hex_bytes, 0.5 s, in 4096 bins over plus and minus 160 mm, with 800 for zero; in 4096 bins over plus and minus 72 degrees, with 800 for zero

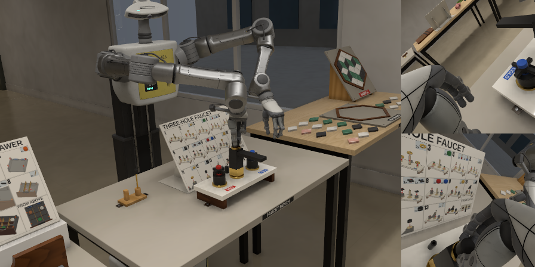R 107 512 1493, -1 100 0, 19 1 98, 19, tips 16 32 133, 26 66 135, 6 68 134, -11 45 62. L 280 545 1677, 0 100 0, -46 0 89, 46, tips 14 -20 134, 26 -82 136, 7 -82 135, -11 -44 71. Base. Camera 717, -2 30 95, 100 6 0

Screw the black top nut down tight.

7EC80380F80F80AE21F6A7F48077FF80080080080080080080080A7F480C8007FC8008008008D1800800800800800800800800800800800800800800800
